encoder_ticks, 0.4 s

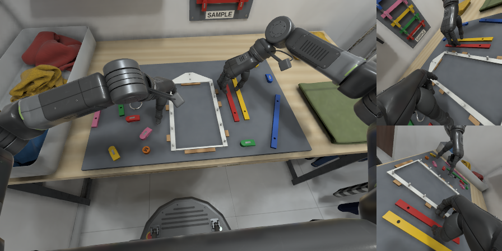R joints 79 45 -76 75 113 -74 -69, 529 -211 57, 0 0 -100, -3 100 0, 27, tips 15 26 124, 24 68 125, 6 68 125, -10 40 66, -22 39 60. L joints 71 32 -72 120 45 -82 54, 441 27 89, 0 0 -100, -89 46 0, 71, tips 15 12 123, 15 -106 124, 6 -43 77, -10 -40 66, -21 -39 60. Torso joints 248. Base. Head -5 54. Camera 104 -8 521, 51 -5 -86, -9 -100 1
2943,2560,1178,2896,3334,1211,1265,27,15,26,124,24,68,125,6,68,125,-10,40,66,-22,39,60,2853,2411,1233,3417,2555,1113,2660,71,15,12,123,15,-106,124,6,-43,77,-10,-40,66,-21,-39,60,248,0,0,2048,1987,2664

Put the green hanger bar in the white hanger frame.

2943,2560,1178,2896,3334,1211,1265,27,15,26,124,24,68,125,6,68,125,-10,40,67,-21,39,60,2853,2439,1241,3405,2584,1153,2604,62,15,6,124,15,-93,125,6,-43,75,-10,-40,66,-21,-39,60,248,0,0,2048,1987,2663
